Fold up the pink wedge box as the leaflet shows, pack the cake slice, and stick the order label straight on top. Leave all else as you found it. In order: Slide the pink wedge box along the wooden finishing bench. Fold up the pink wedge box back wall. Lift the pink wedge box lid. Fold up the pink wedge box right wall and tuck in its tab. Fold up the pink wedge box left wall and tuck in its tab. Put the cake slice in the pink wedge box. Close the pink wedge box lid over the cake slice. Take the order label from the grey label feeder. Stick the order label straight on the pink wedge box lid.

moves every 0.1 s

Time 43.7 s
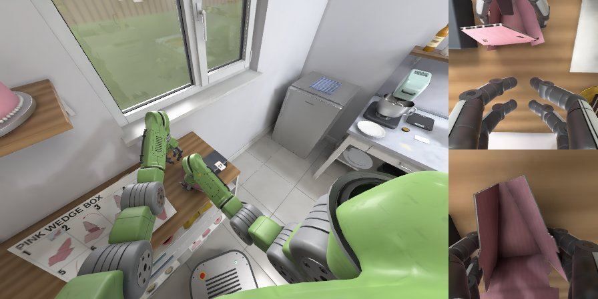C550 R461692347484597516428500431060t518451648i518527645m482553651r482445651e523635280 L435661366500600499428500431016t518516647i518484646m482484647r482516647e444609290

Rt500506499i500493499m500492499r500509499
Rt500507499i500492499m500493498r500509498
Rt500508498i500490498m500492497r500509497
Rt500510498i500488497m500492497r500510497
Rt500512498i500485497m500489497r500512497
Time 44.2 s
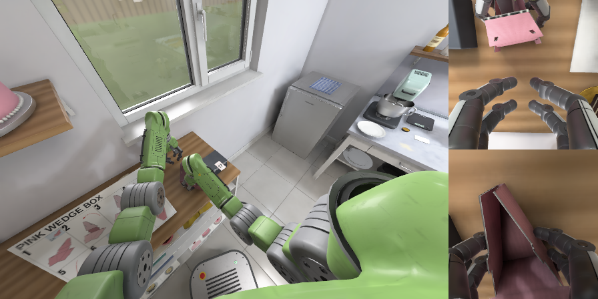C550 R461692347484597516428500431045t518460646i518521644m482542648r482456649e523635279 L435661366500600499428500431016t518516647i518484646m482484647r482516647e444609290

Rt500514498i500482496m500489497r500514497
Rt500512499
Rt500509499i500486496m500495499r500510499
Rt500507500i500489497m500499500r500506500
Rt500504500i500491498m500502500r500503500
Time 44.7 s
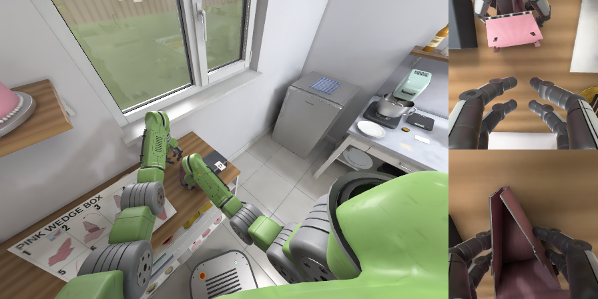C550 R461692347485597516428500430041t518462646i518519645m482539647r482457647e523635280 L435661366500600499428500431016t518516647i518484646m482484647r482516647e444609290

Rt500503500i500493498m500504500r500501500
Rt500502500i500495499m500503500r500501500 L497499499t500503500i500498500m500498500r500503500
R501500499t500501500i500498499m500499500r500501500 L480501501t500508500i500492500m500492500r500508500
R501501499t500500499i500500499r500499500 L462502503500499500500t500513500i500487500m500487500r500514500
Rt500499500i500501500m500499500 L454503504500498500500t500516500i500483500m500483500r500517500
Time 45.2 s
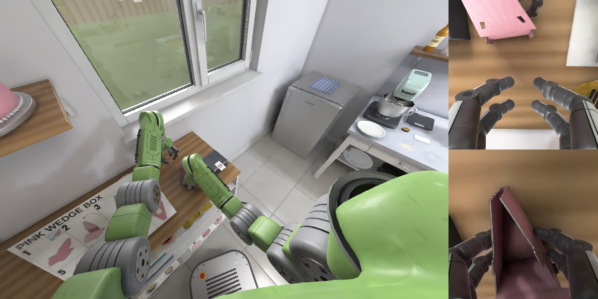C550 R461692347484597516428500431044t518461647i518521646m482541647r482456647e523635280 L426662367500600499428499430030t518524647i518478646m482478647r482522647e440607292

R502501498t500498500i500502500m500501500r500498500 L453503504t500517500i500481500m500481500r500518500
R512498490t500498500i500502500m500503500r500497500 L453503500501499500500t500517500i500482500m500482500r500518500
R523494482t500495500i500507500m500506500r500494500 L455503495501498500500
R531491477t500490500i500519501m500511500r500489500 L458503488501497501500
R534489475t500485500i500529501m500515500r500485499 L461502482
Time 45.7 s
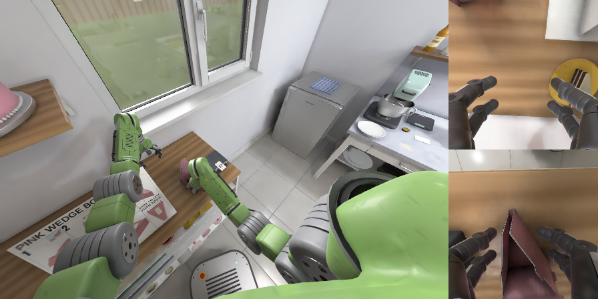C550 R470690340484597516428500431057t518455647i518528646m482546647r482450648e531638272 L401664366501600499431500428074t518545647i518455647m482455647r482545647e428602293

R536487474t500483500i500532500m500517499r500483499 L464504478500498501500r500501500
R538486476500498500500t500489500i500522500m500511499r500489499 L465504477500497500500
R541488485500492500500t500495500m500504500r500496500 L468505477500497500500
R542490496500487501500r500501500 L471504478
R539493505501484501500m500499500r500503500 L474503479500499501500
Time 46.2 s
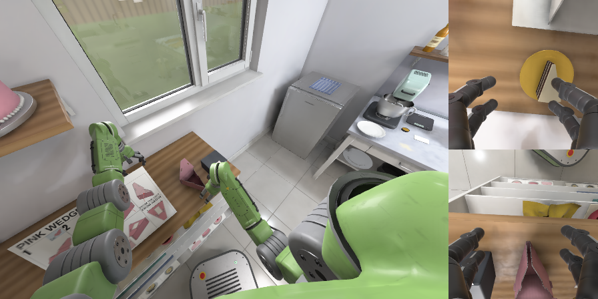C550 R490684331481597515436499423104t518439647i518560647m482561647r482435647e544639258 L382667355501600499434500425075t518546647i518455647m482455647r482546647e419605287

R536495510501482501500r500504500 L476502480500499501500
R534496511501481502500 L478503481
R531496510501483502500r500502500 L479502483500499500500
R519498505501490500500 L487501488
R506499501
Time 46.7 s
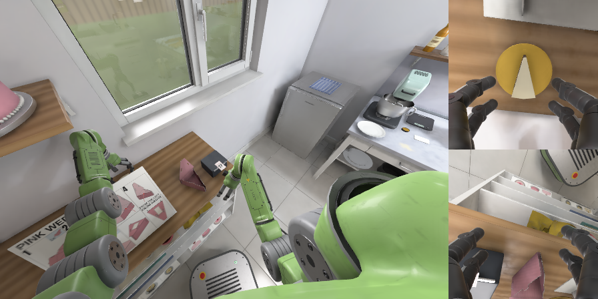C550 R506682336474596510461499408105t518439647i518560647m482560647r482439647e545637257 L371668346501600500435500424075t518546647i518455647m482455647r482546647e413608282

hold
hold
hold
hold
R502499500 L502498499
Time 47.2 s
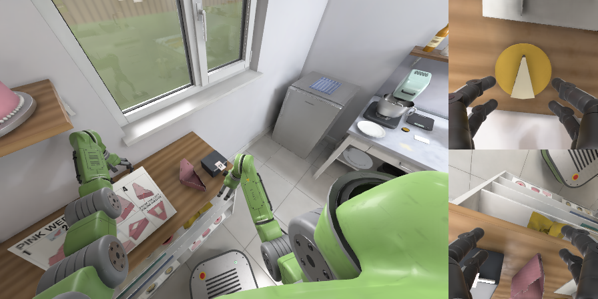C550 R506682336474596510462500408105t518439647i518560647m482560647r482439647e545637257 L371669346500600499435500424075t518546647i518455647m482455647r482546647e414608282

hold
L502499499
hold
hold
R514498504500492501500 L495514505501500501500t500498500i500502500m500502500r500497500
R528497509501485502500 L489528510t500497500i500505500m500505500r500495500
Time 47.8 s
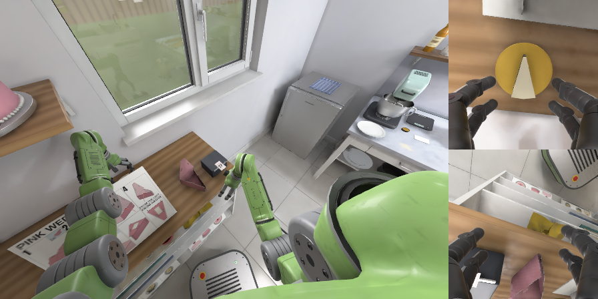C550 R509681337474596509466500406105t518439647i518560647m482560647r482439647e545637258 L370671347500600500435500424075t518545647i518455647m482455647r482545647e413607283

R533496512501482503500 L490530509501501501500t500498500i500502500m500502500r500498500
R531496511501483502500 L494526505t500497500i500505500m500504500r500496500
R520497506501490501500 L498523501501500501500t500499500i500499500m500499500r500501500
L500518500
R502499498500499499500 L501510498t500501500
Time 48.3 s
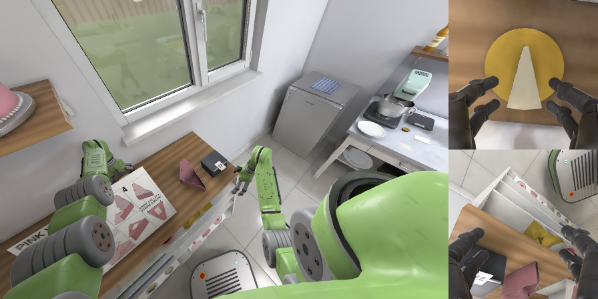C550 R521680341468595504488500401105t518439647i518560647m482560647r482439647e546635262 L367685350499600500434499424068t518542647i518459647m482458647r482542647e409599288

L501502498
R500500499
hold
hold
hold
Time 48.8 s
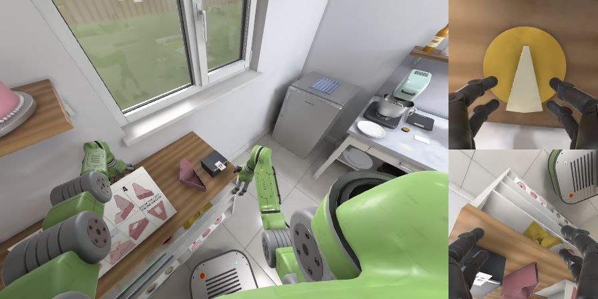C550 R521680341469595504489500401105t518439647i518560647m482560647r482439647e546635263 L367687350499600500435500424070t518543647i518457647m482457647r482543647e408598289

hold
L502498497
hold
hold
hold
Lt500497500i500503500m500503500r500497500
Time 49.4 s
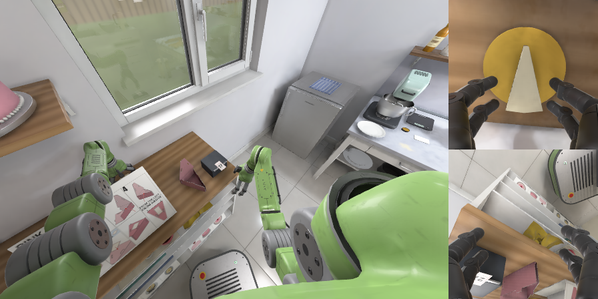C550 R521680341469595504489500401105t518439647i518560647m482560647r482439647e546635263 L367687350499600500435500424070t518543647i518457647m482457647r482543647e409599289

Lt500495500i500505500m500505500r500495500
hold
Lt500495500i500505500m500505500r500495500
Lt500495500i500505500m500505500r500495500
Lt500495500i500505500m500505500r500495500
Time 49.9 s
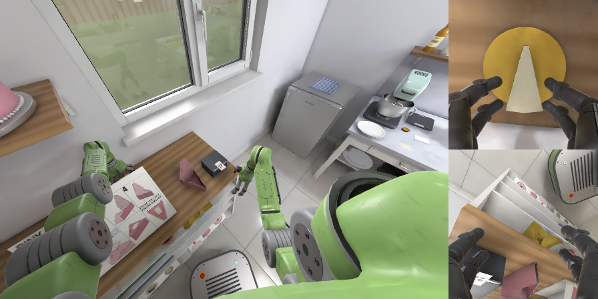C550 R521680341469595504489500401105t518439647i518560647m482560647r482439647e546635263 L367687350499600500435500424057t518536647i518463647m482463647r482537647e409599289

Lt500495500i500505500m500505500r500495500
Lt500494500i500505500m500505500r500495500
Lt500494500i500505500m500506500r500495500
Lt500494500i500505500m500501500r500499500
Lt500494500i500505500
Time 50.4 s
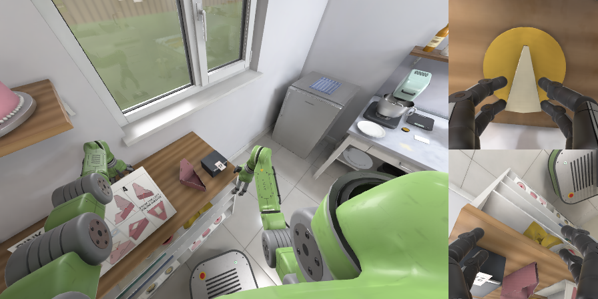C550 R521680341469595504489500401105t518439647i518560647m482560647r482439647e546635263 L367687350499600500435500424040t518526647i518471647m482468647r482533647e409599289

Lt500494500i500505500
Lt500494500i500505500
Lt500499499i500505500
Li500505500
Li500505500
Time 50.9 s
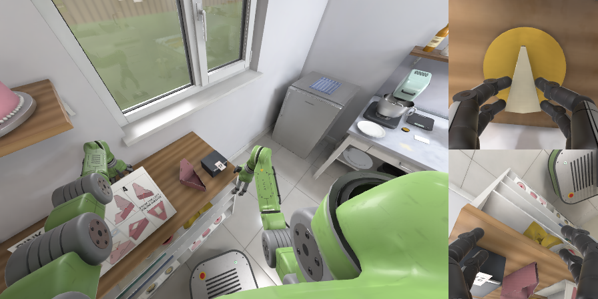C550 R521680341469595504489500401105t518439647i518560647m482560647r482439647e546635263 L367687350499600500435500424030t518523646i518477647m482467647r482533647e409599289

Lt500495499i500504499m500506499r500494499
Lt500493499i500505498m500508498r500493498
hold
Li500506498r500494499
hold
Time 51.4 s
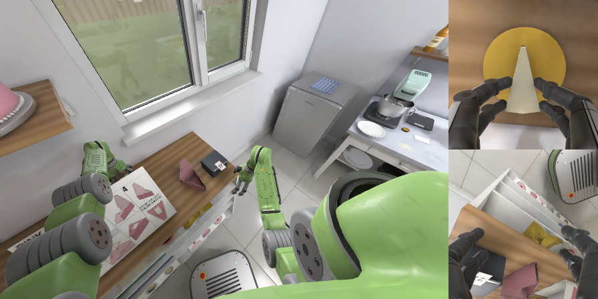C550 R521680341469595504489500401105t518439647i518560647m482560647r482439647e546635263 L367687350499600500435500424027t518520646i518478646m482469646r482531646e409599289

hold
L502487497i500506498
L504475496m500506499
L509466494t500496499i500507498m500506499r500495499
L515459495t500495498i500507498m500507499r500494499
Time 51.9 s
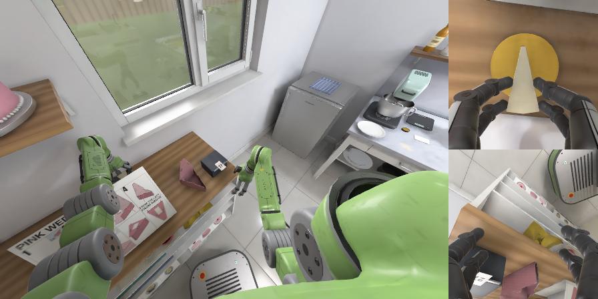C550 R521680341469595504489500401105t518439647i518560647m482560647r482439647e546635263 L368678349499600501435500424025t518520646i518479646m482471646r482530646e412606284

Re500501502 L525462503i500507498e514499499
L535468513500500500500
L541473519500499501500
L543476520
L545477517500499500500
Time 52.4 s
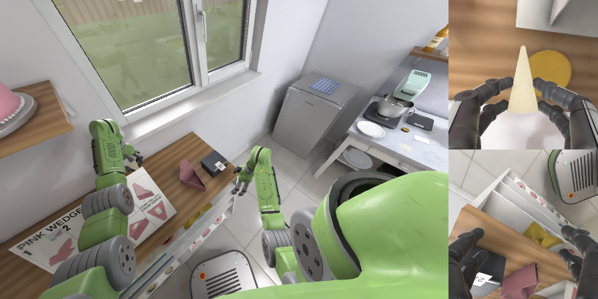C550 R521681341469595503489500401105t518439647i518560647m482560647r482439647e546636263 L388661357497600502435499424024t518519646i518480646m482472646r482529646e422607286

L547477512501499500500
L548479507501499501500
L549479504501499501500
L549480500500499501500
L549481496500499501500
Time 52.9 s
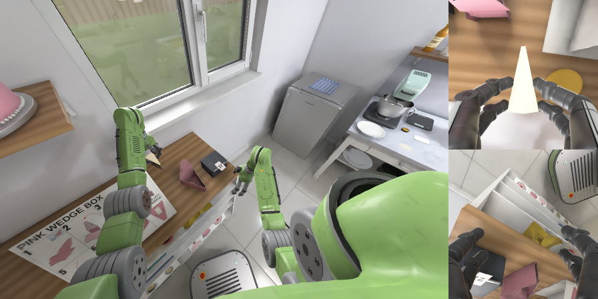C550 R521681341469595504489500401105t518439647i518560647m482560647r482439647e545636263 L415650360495600504437499422023t518519646i518480646m482472646r482529646e435608286

L547484488501498501500
L545486479
L542489470500499500500
L539491465500499501500
L537493463
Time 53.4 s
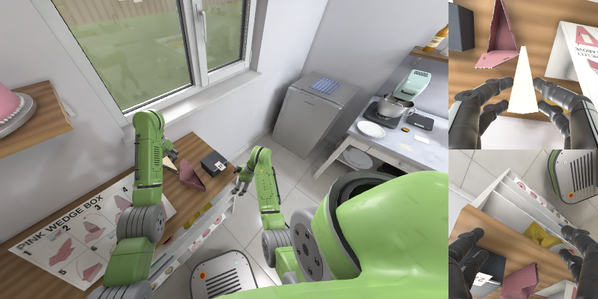C550 R521681341469595503489500401105t518439647i518560647m482560647r482439647e545636263 L436644348492600506439500421023t518519646i518480646m482472646r482529646e447612274

L536496465500499500500
L533506470499499500500
L529516479498498500500
L523524497
L517529513498499498500
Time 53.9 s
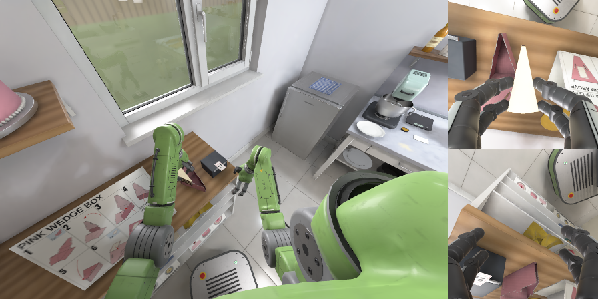C550 R520681342469595504489500401105t518439647i518560647m482560647r482439647e545636264 L453649337491599506441499419023t518519646i518480646m482472646r482529646e454618264

L514529520
L513529521
L513528521500500499500
L512526519500500498500
L507515511
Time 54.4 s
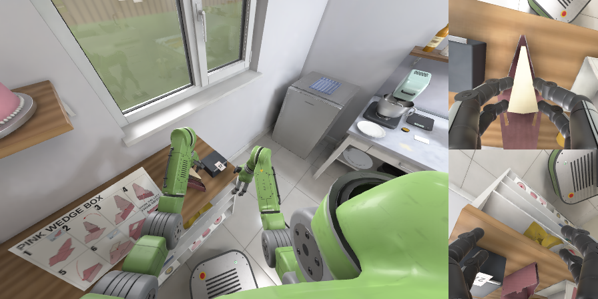C550 R520681341469595504489500401105t518439647i518560647m482560647r482439647e545636263 L461666349494600502441498419023t518519646i518480646m482472646r482529646e457625273

hold
L499499499
hold
hold
hold
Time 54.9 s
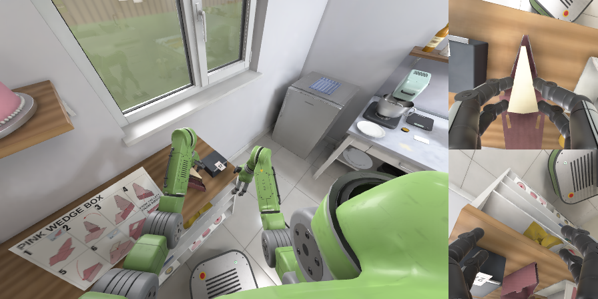C550 R521681341469595504489500401105t518439647i518560647m482560647r482439647e545636263 L461666349495600503441499419023t518519646i518480646m482472646r482529646e457626274

L499500499
L497500500
hold
hold
L499500499
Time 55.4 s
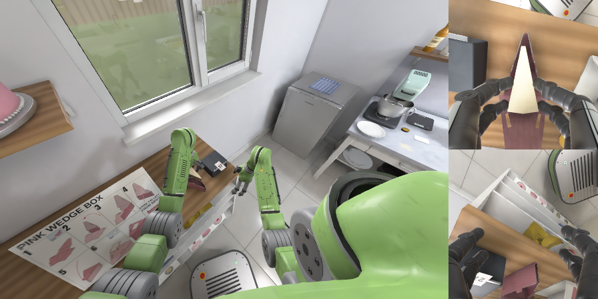C550 R520681341469595504489500401105t518439647i518560647m482560647r482439647e545636263 L460667350495600503441499419023t518519646i518480646m482472646r482529646e457626274

L494507503
L489515506
L489520506
L492522504
L495520502
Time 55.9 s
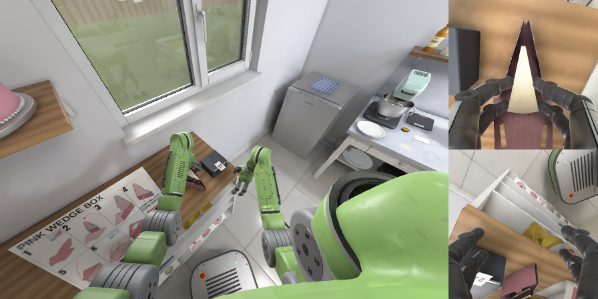C550 R521681341469595504489500401105t518439647i518560647m482560647r482439647e545636263 L456677353495600503441499419023t518519646i518480646m482472646r482529646e455628275

L497517500
L498513499
L499510499
L500505499
hold
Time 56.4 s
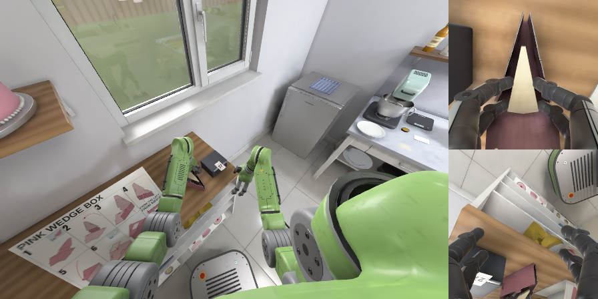C550 R520681341469595504489500401105t518439647i518560647m482560647r482439647e545636263 L456683353495600503441499419023t518519646i518480646m482472646r482529646e455629275

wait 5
L500499498
hold
hold
Lt500495498i500505499m500504499
Lt500497499i500502499m500502499r500498499
Lt500501500i500501500m500501500r500500501
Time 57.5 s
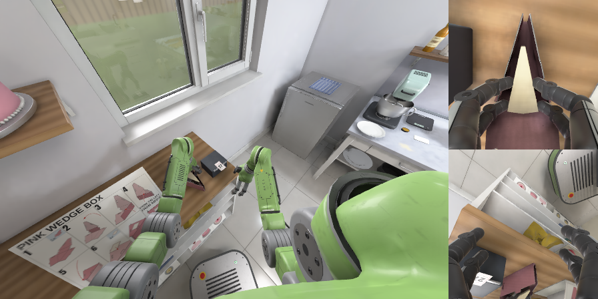C550 R520681341469595504489500401105t518439647i518560647m482560647r482439647e545636263 L456683353495600503441499419024t518519646i518479646m482472646r482528646e455630274

Li500499500m500499500r500501500
Lt500502500i500499500m500499500r500502500
Lt500502500i500498500m500498500r500502500
hold
Lt500504500i500496500m500499500r500501500
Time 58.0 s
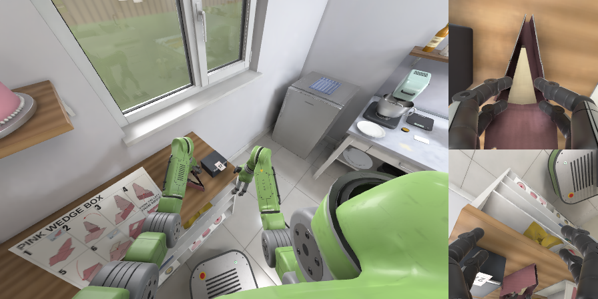C550 R520681341469595504489500401105t518439647i518560647m482560647r482439647e545636263 L456682353495600503441499419028t518522646i518478646m482470646r482531647e455630274

Lt500504500m500502500r500498500
L500495499m500503500r500497500
L500488498m500504500r500495500
L504479496501500501500
L510471491502500503500t500501501r500498500
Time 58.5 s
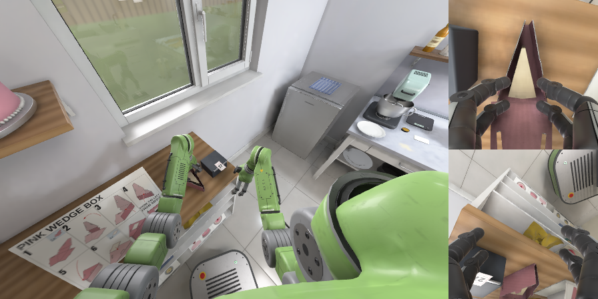C550 R521681341469595504489500401105t518439647i518560647m482560647r482439647e545636263 L456678352494600504441500419035t518526646i518475646m482473646r482527647e455629274

L515465488503500504500i500499501
L517464487503500505500
L513472490502500504500m500499500
L506487495
hold
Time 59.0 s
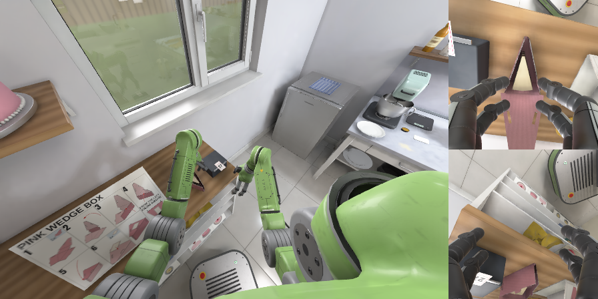C550 R520681341469595504489500401105t518439647i518560647m482560647r482439647e545636264 L463663348488599509441500419037t518527647i518474647m482473646r482527647e459627271

hold
hold
hold
L495477501503501504500t500497500i500504500m500502501r500497500
L490456505506503508500t500491500i500509500m500507501r500492500
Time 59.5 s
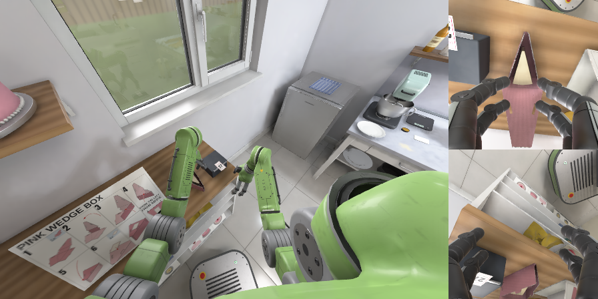C550 R521681341469595504489500401105t518439647i518560647m482560647r482439647e545636263 L462659348485598510441500419036t518526647i518474647m482473646r482526647e459626271

L484453511506503508500t500488500i500513500m500511500r500488500
L476462518505502507500t500488500i500512500m500513500r500488500
L467476525503501505500t500494500i500506500m500508500r500495500
L462493528501500502500t500496500i500504500m500505500r500495500
L466509525498500497500t500497499i500505499m500503499r500496499
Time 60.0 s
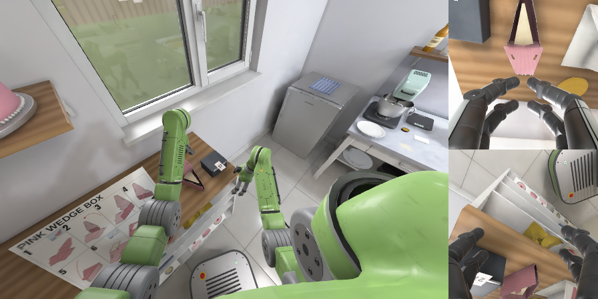C550 R520681341469595504489500401105t518439647i518560647m482560647r482439647e545636263 L447643360476595518438499421009t518512647i518487647m482486647r482514647e456617280

L476521516496500494500t500494498i500510497m500508497r500491497
L492524504496500493500t500499499i500502499m500502499r500499499
L506522493496500493500t500502501i500498501m500500501r500501501
L514513486498500496500i500496501
L518506484499500498500m500499501
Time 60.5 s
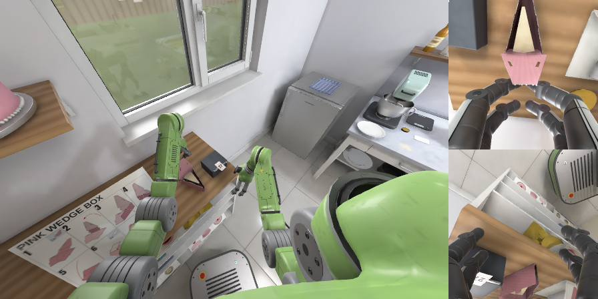C550 R521681341469595504489500401105t518439647i518560647m482560647r482439647e545636263 L446654361486599510438499421005t518511647i518490647m482489647r482511647e453618282

L520504483
L520506483
L519510483499500499500
L520512484
L518515485499500499500
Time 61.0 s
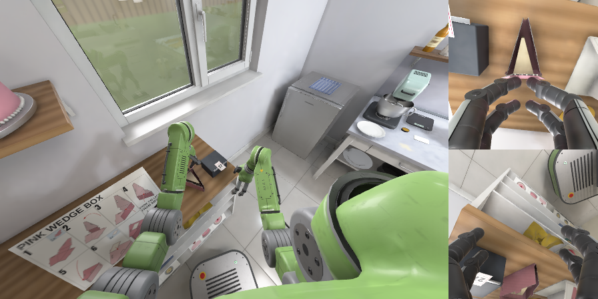C550 R520681341469595504489500401105t518439647i518560647m482560647r482439647e545636263 L457659353488599509438500421006t518511647i518490646m482489647r482511647e457624275

L517517485499500499500
L515519486
L513520489499500499500t500499500
L510521491
L508520492500500499500
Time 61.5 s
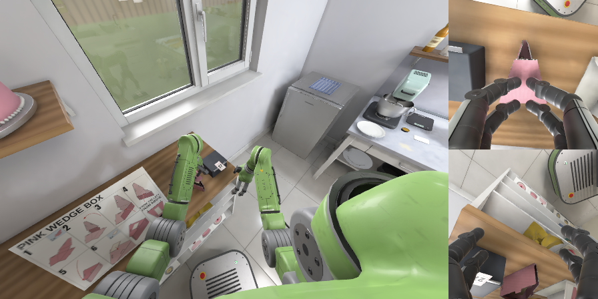C550 R520681341469595504489500401105t518439647i518560647m482560647r482439647e545636263 L464670347489599507438499421005t518511647i518489646m482489647r482511647e459630270

L505518494
L503516496500500499500
L502513497t500501500
L502511497500500499500
L501509498
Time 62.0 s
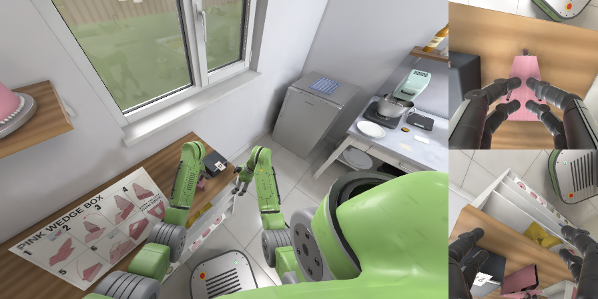C550 R520681341469595504489500401105t518439647i518560647m482560647r482439647e545636263 L466679345490599507438499421006t518511647i518489646m482489647r482511647e459633267

L500507498
L500505498
L499505498
L499504499
L500502499
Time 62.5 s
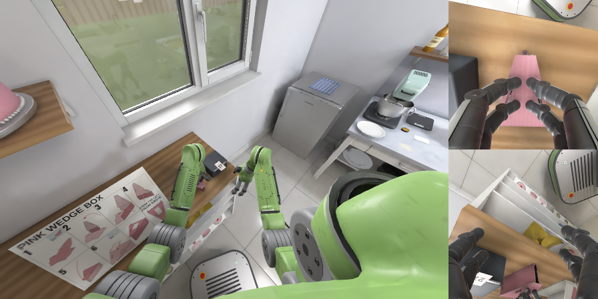C550 R520681341469595504489500401105t518439647i518560647m482560647r482439647e545636263 L466681345490599507438500421006t518511647i518490646m482489647r482511647e459634266

hold
hold
R491489494498517498500t500505500i500496500m500494500r500505500 L499485499498500498500t500499500m500501500r500499500
R482478488497533496500t500511500i500490500m500489500r500511500 L497468498497500496500
R481474482496538495500t500511500i500489500m500488500r500511500 L493461490498503497500
R485473477496539495500t500508500i500489500m500488500r500512500 L488466479499506498500
